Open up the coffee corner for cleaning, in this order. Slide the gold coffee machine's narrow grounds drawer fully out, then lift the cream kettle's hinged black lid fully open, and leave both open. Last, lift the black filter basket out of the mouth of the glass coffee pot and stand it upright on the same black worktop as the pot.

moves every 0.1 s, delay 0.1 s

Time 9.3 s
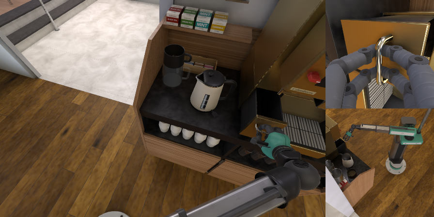C556 R608639315525557578518418555000t518494646i518503644m482502644r482497644e569604259

R485498456
R487498461
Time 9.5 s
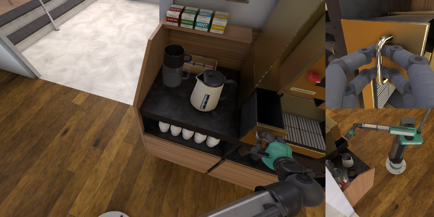C556 R605639307525557578518418554000t518494646i518503644m482502644r482497644e566604251

R489498468
R491498474
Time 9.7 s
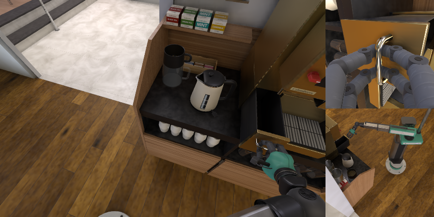C556 R603639299525557578518418554000t518494646i518503644m482502644r482497644e563604244

R493498480
R495498486
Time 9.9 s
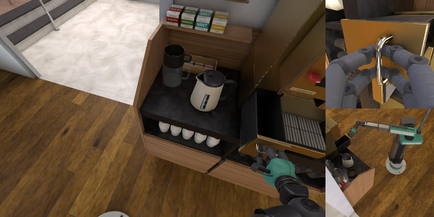C556 R601639295525557578518418554000t518494646i518503644m482502644r482497644e561604240

R497498490
hold
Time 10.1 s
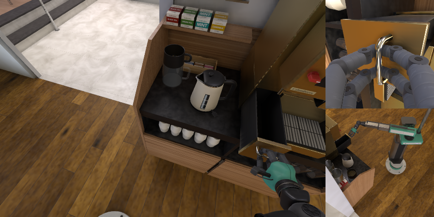C556 R600639293525557578518418554000t518494646i518503644m482502644r482497644e560604238

hold
Rt500523486i500472481m500474481r500528481
Rt500508497i500491496m500492496r500509496
Rt500496500i500505501m500506501r500495501
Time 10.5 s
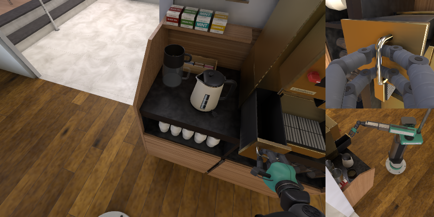C556 R600639292525557578518418554000t518494646i518503644m482502644r482497644e560604238

Rt500491500i500511502m500514502r500488502
Rt500483500i500519502m500525502r500477501
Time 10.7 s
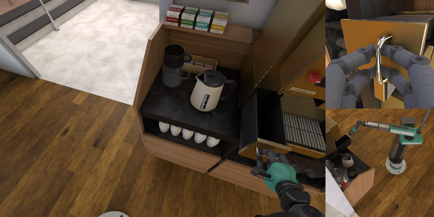C556 R600639292525557578518418554000t518491647i518505645m482504645r482494646e561604238

Rt500484500i500520501m500526500r500476500
Rt500490500i500514500m500515500r500485500
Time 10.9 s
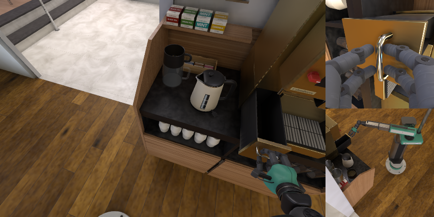C556 R600639291526557578518418554018t518481647i518516646m482518647r482482646e560604237

Ri500506500m500504500r500496500
R499500500m500497500r500503500
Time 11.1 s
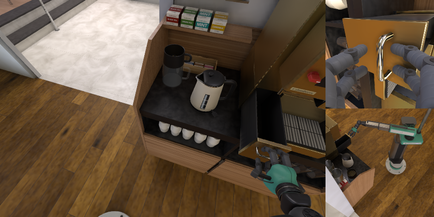C556 R600639291526557578518418554034t518475646i518525646m482529646r482471646e560604237

R497497496502500500500
R492493492504500501500m500498500
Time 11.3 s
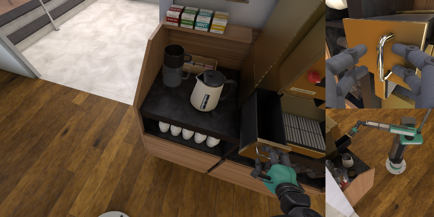C556 R600638291526557578518418554034t518475646i518525646m482526646r482474646e560604237

R480490491507501504500
R468489495509502509500
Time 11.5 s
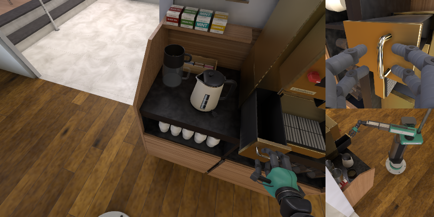C556 R597637288525554580519416550034t518475646i518525647m482525646r482475646e558604234

R463490503509503513500
R463492512509503515500
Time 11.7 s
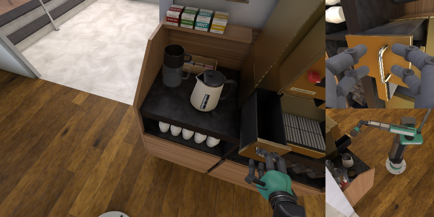C556 R589634288523550584527414544034t518475646i518525647m482525646r482475646e553604231

R466494520508503516500
R470494524507503516500
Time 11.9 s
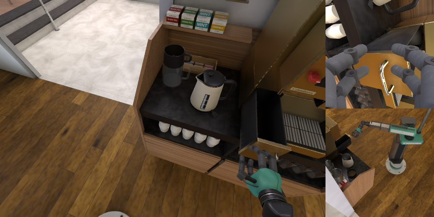C556 R581633291519547586539416538034t518475646i518525647m482525646r482475646e546604232

R475493528507502517500
R480492531507502517500
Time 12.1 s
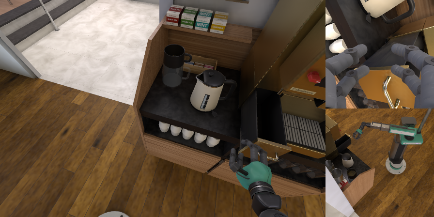C556 R574631297515545588550420532034t518475646i518525647m482525646r482475646e542604235

R485491536507503516500
R489490539507503516500
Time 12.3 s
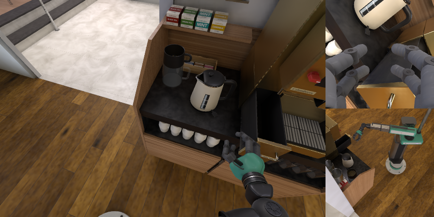C556 R570629304511542590561425527034t518475646i518525647m482525646r482475646e540604240

R492489542508503516500
R494488543508503516500
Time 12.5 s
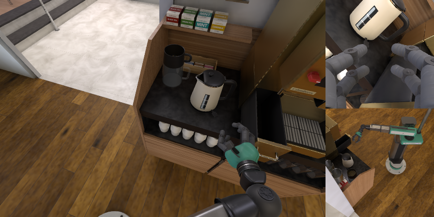C556 R568627313508538592570432522034t518475646i518525647m482525646r482475646e539604246

R495488544508503516500
R496488544507503516500
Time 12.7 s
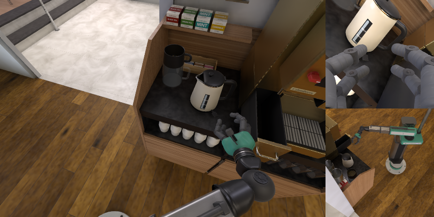C556 R566624323506534594579441516034t518475646i518525647m482525646r482475646e539604254

R496488545507503516500
R496487545507503516500
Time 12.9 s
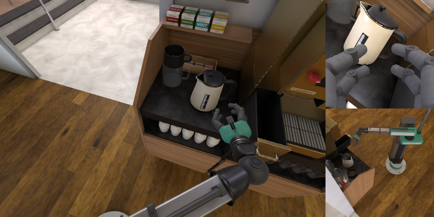C556 R565622333505529595586450511034t518475646i518525647m482525646r482475646e540604262

R496487544507503516500
R495488543507502517500
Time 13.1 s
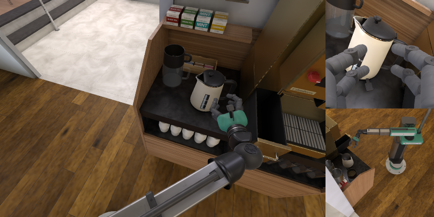C556 R564619344503525597592461507034t518475646i518525647m482525646r482475646e540604270

R495488542507502517500
R494489540506503516500
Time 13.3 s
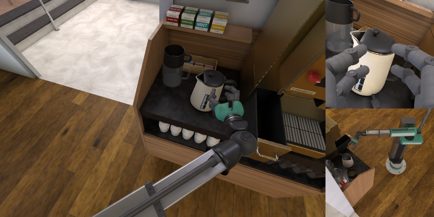C556 R563616353502521598596474504034t518475646i518525647m482525646r482475646e540604279

R493490536505503515500
R493491532505502514500
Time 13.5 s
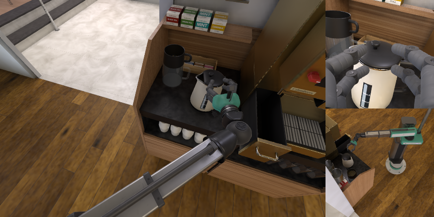C556 R561614362502517599599486501034t518475646i518525647m482525646r482475646e539604286

R495493523504501511500
R497496514502501506500
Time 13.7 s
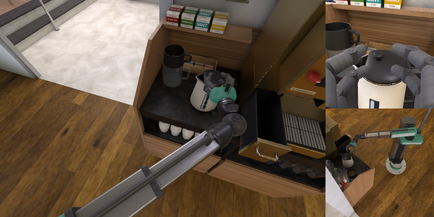C556 R560612369501514599600496499034t518475646i518525647m482525646r482475646e538604292

R499498505501500503500
R500499501
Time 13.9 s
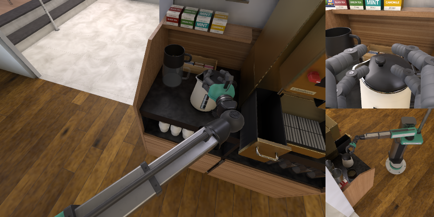C556 R559611371502513599600500498034t518475646i518525647m482525646r482475646e537604295

hold
hold
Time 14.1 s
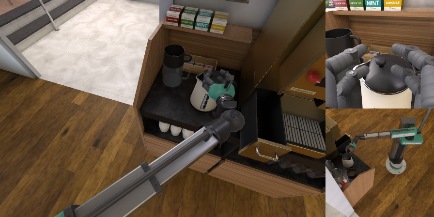C556 R559611371501512599600500499034t518475646i518525647m482525646r482475646e538604296

R500501504
R500503509498500500500
R501507516497501500500
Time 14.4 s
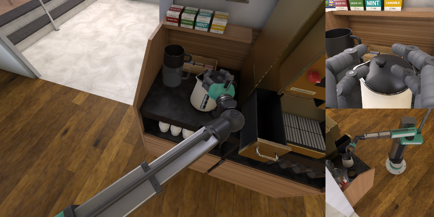C556 R559611372501513599600500499034t518475646i518525647m482525646r482475646e538604296

R501509521496501500500
R501509521495500500500
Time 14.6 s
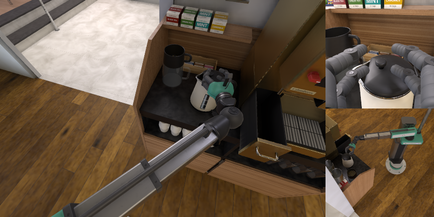C556 R559613375502515599600500498034t518475646i518525647m482525646r482475646e538604300

R501509517495500500500
R501508512496500500500
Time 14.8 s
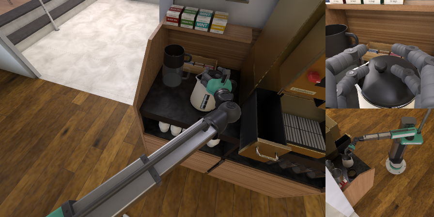C556 R559615380502518598600500498034t518475646i518525647m482525646r482475646e538604304

R500506508497500500500
R500503504
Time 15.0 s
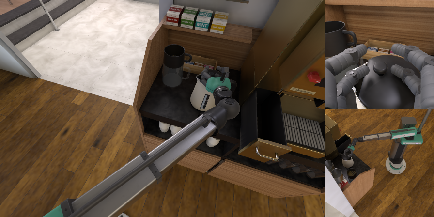C556 R559617382502521598600500498034t518475646i518525647m482525646r482475646e539604307

hold
hold
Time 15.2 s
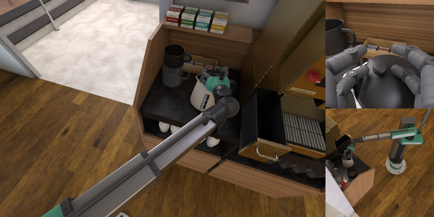C556 R559618384502523597600500498034t518475646i518525647m482525646r482475646e539604308

Rt500504500i500496500m500496500r500503500
Ri500495500r500504500
Rt500505500i500495500m500495500r500504500
